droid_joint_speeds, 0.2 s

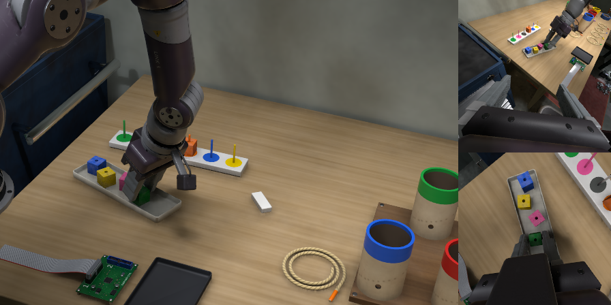R joints 27 57 10 100 68 26 -149, 454 -286 36, 22 35 -91, 84 -54 -1, 32. L joints 5 7 58 109 104 52 9, 373 47 176, 32 -73 -60, -91 -42 2, 94. Torso joints 798. Camera -555 -598 782, 83 13 -54, 19 -98 6

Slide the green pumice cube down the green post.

[0.00, 0.00, 0.00, 0.00, -0.01, 0.00, 0.01, 0.78, 0.00, 0.00, 0.00, 0.00, 0.00, 0.00, 0.00, 0.00, 0.000]
